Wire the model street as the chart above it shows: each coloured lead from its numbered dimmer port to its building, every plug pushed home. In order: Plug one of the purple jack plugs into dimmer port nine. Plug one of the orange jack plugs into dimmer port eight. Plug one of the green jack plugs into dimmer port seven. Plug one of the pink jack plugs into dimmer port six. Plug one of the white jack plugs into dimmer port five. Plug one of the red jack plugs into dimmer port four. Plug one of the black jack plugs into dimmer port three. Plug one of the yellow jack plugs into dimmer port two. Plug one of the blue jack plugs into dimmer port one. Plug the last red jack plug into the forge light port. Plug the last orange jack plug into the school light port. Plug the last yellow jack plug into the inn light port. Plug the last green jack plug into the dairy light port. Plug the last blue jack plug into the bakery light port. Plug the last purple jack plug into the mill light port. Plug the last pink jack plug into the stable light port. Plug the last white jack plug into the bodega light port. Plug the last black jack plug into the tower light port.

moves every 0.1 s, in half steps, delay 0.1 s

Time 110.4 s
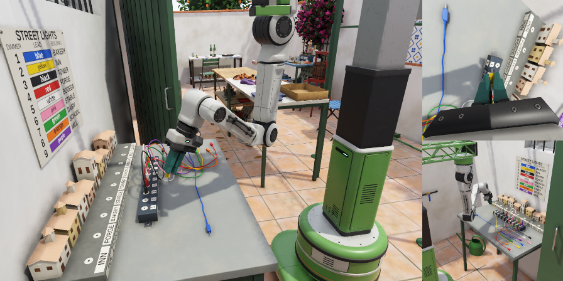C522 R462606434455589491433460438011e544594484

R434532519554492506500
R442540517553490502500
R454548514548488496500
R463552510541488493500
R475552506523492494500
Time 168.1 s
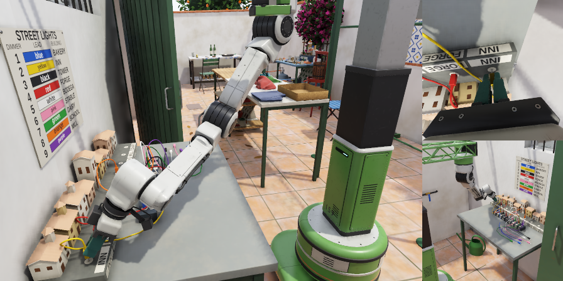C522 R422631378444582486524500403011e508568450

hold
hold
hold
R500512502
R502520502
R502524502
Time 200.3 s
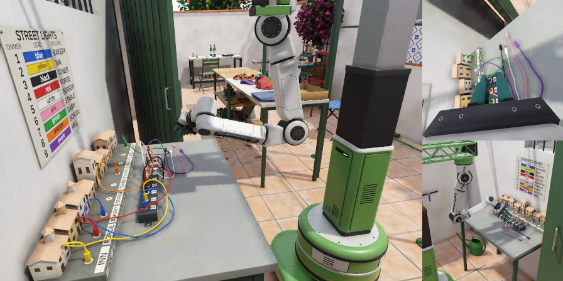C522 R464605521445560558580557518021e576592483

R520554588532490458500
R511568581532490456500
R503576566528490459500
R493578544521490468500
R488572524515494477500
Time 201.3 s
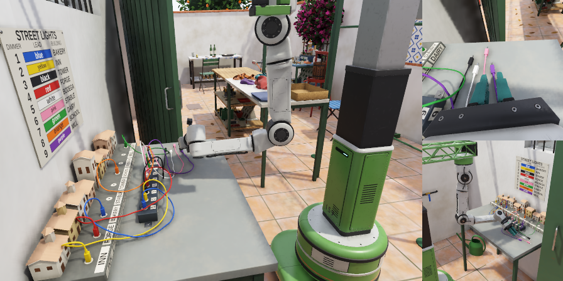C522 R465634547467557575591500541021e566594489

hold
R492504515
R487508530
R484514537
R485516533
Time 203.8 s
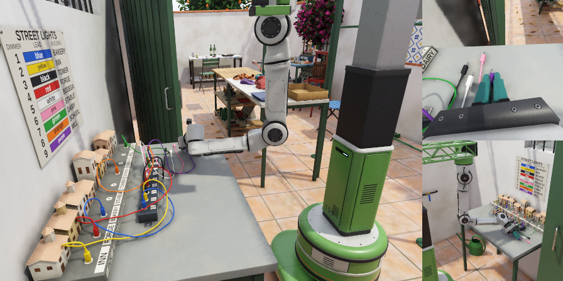C522 R466635558466559573592503540011e566594488

R586434506483504511500
R587434500482504511500
R579430485479506509500
R557426466477506510500
R519428444475508510500
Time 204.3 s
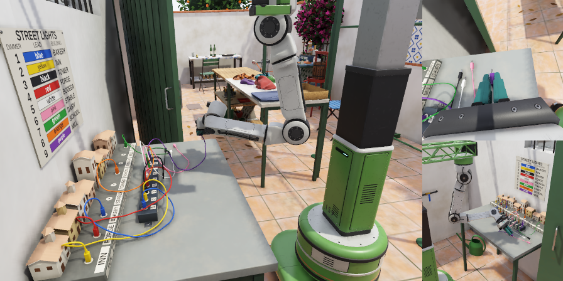C522 R486619558463566565592517536011e581591482

R480432428473508510500
R451442419473510510500
R434452419471510509500
R427460421469512509500
R421462422467512509500
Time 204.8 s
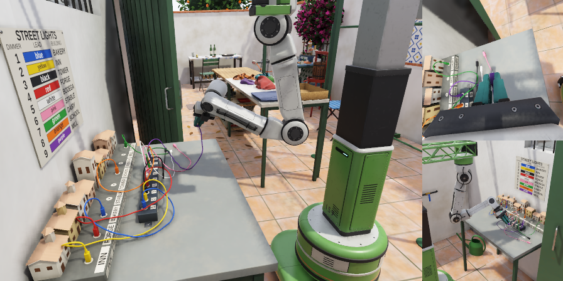C522 R479601538460578549592534521011e570593485

R413466427465514510500
R405470438463516508500
R397476454462518506500
R392482469462520506500
R389486489461522506500
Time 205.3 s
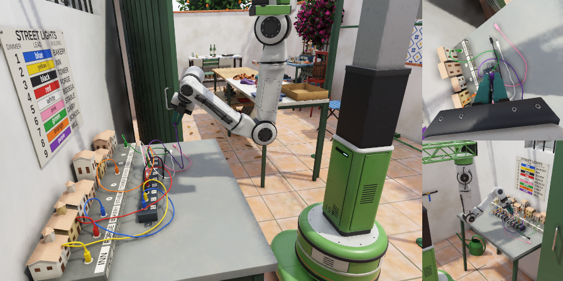C522 R455593522460587528590543494011e540594496

R388490508459524507500
R390496522459526507500e409468549
R391502530459530507500
R397510539459532507500
R399518540459534507500
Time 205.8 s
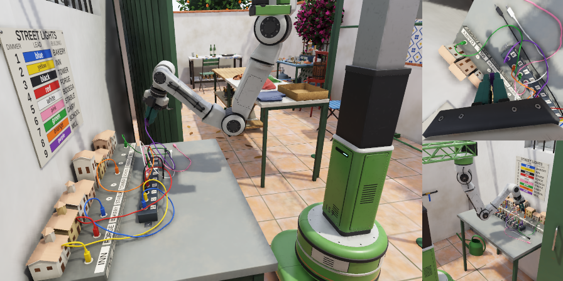C522 R426593525459591505582539458011e516585507

R407530541461538506500
R415540538461540506500
R426550534461540506500
R436560531462542506500
R447570525466542505500
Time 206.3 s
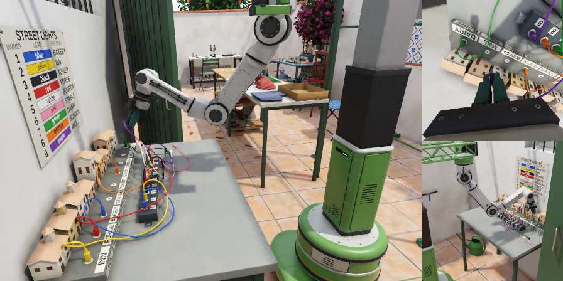C522 R406601534455588488563522425011e506579512

R458576519471540507500
R472572513477532506500
R481566509484524503500
R489556506490516502500
R492548503494510501500
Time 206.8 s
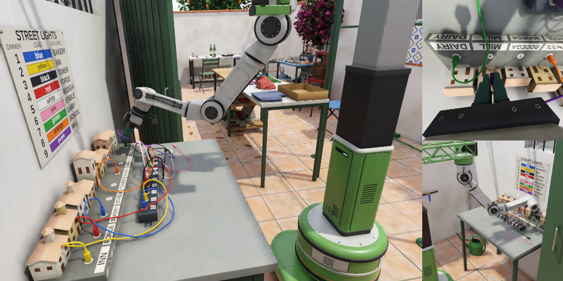C522 R396620538446582482536503407011e503577512

R496538503498506500500
R498528500498504500500
R500516500
hold
hold
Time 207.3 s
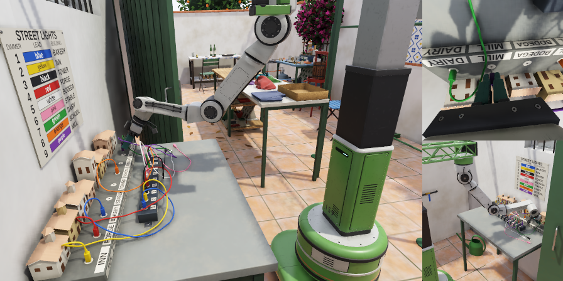C522 R394629538445581482531499405011e503576512

hold
hold
hold
R500502500
R500506498
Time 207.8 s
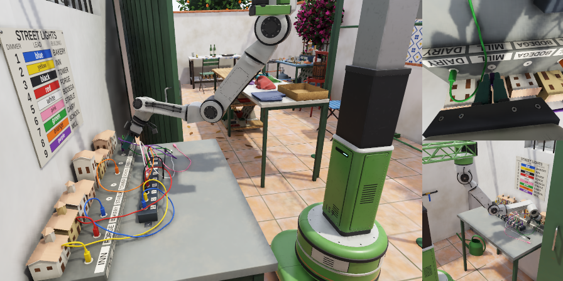C522 R394629538445582482531500405011e503576512

R500508498
R500510500
R500508500
R500506500
R500506500
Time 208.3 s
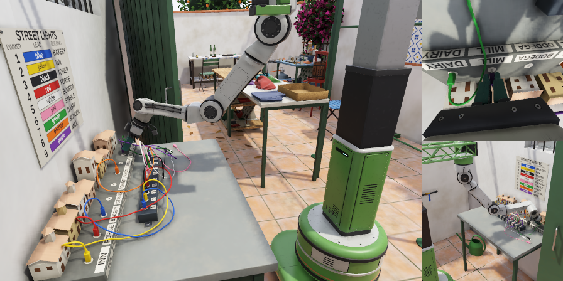C522 R394631538445582482531500405011e503576512

hold
hold
R502512500
R502520500
R502524500
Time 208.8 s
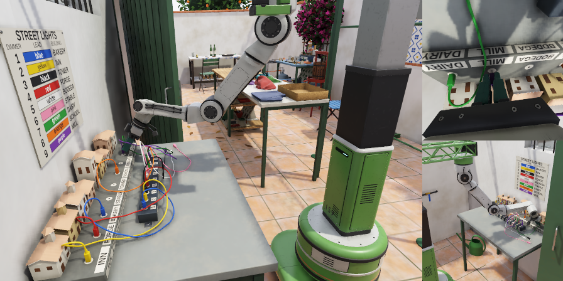C522 R394632538445581482531500405011e503576512

R502524502
R502524500
R502516500
R502506500
R502500500
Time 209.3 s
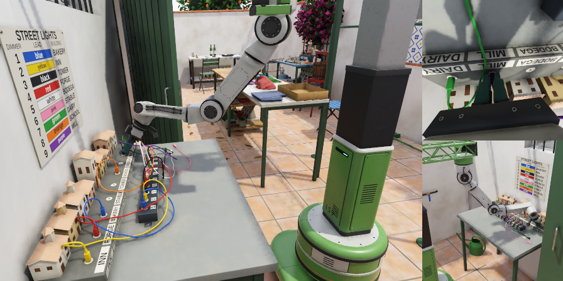C522 R394634538444581482531500405011e503576512

hold
hold
R502500500500500500510
hold
hold
hold
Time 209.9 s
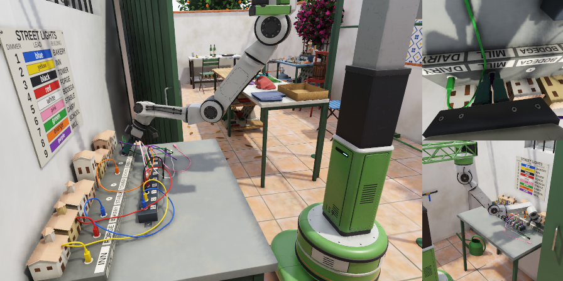C522 R394634538444581482531500405011e503577512

hold
hold
R500492500
R509466503
R519438507502500500500
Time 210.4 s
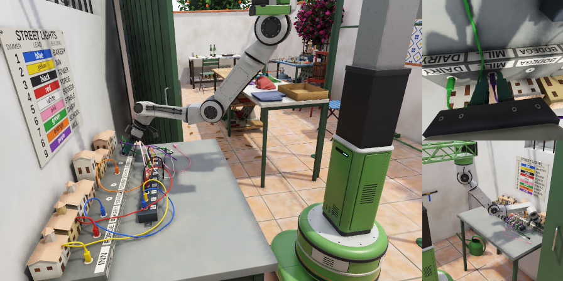C522 R395632538445581482531500405021e504577512

R532416511505496503500
R541406514509492509500
R554408520517486516500
R567416524526482520500
R580432530531480519500
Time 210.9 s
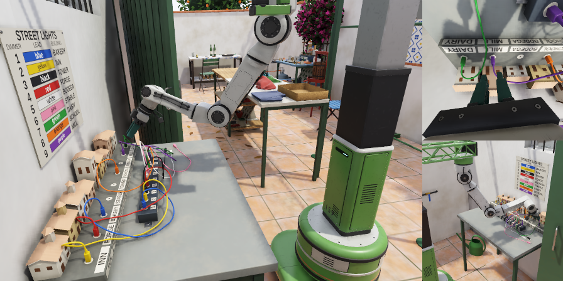C522 R405610542439578486537512408021e516584510

R590450532537480516500
R597468537545480513500
R599480537550482508500
R597492535553486500500
R591504534554488493500
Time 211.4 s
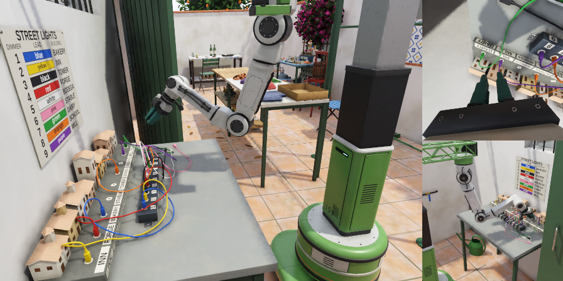C522 R430600551431572504548549427021e536592504

R580514532552490486500
R570522529552492482500
R557528525549492476500
R548534521548492472500
R537538516546492470500
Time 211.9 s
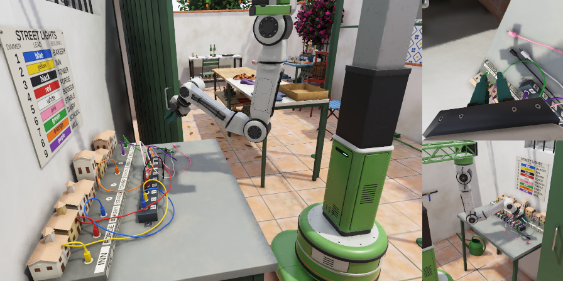C522 R448604559440574530561567457021e547594498

R529542514544492469500
R520542511541492465500
R511542506541490463500
R505542505538490461500
R503540504536488462500
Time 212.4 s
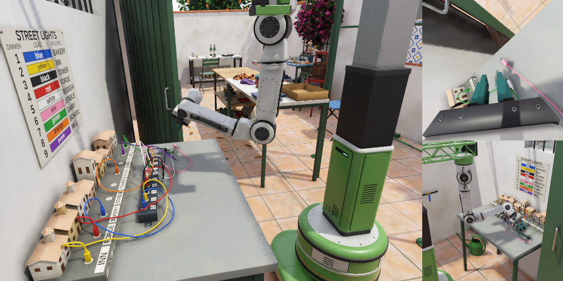C522 R455615562459572555582556489021e551595495

R498538502534488460500
R496538499534486460500
R492542499532486458500
R490546500530486459500
R486546500523488466500
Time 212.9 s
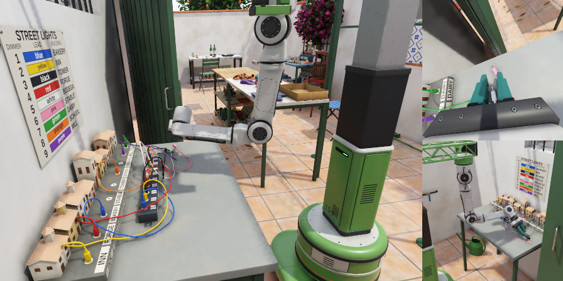C522 R454626562476564573597521513021e547595496

R486544498516490475500
R492528499508494487500
R498510498
hold
hold
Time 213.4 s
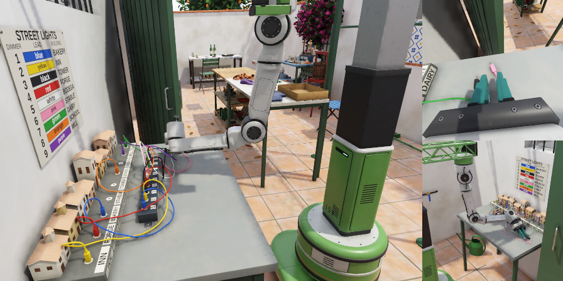C522 R452634562483558580598500521021e542594497

R499504518500488500500
R496508537500478500500
R495512543500474502500
R496516537500474502500
R497520529500476500500
